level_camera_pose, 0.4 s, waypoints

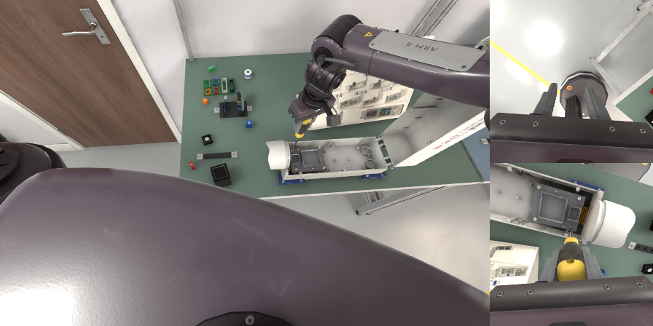R 180 554 371, 0 100 0, -91 0 -41, 31. L -484 545 176, 0 100 0, 76 0 64, 44. Base. Head 20 66. Camera 1600, 0 91 41, 100 0 0
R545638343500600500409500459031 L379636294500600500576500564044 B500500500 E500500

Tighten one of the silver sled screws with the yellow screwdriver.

R545639343500600500402500519000 L379636294500600499576500564044
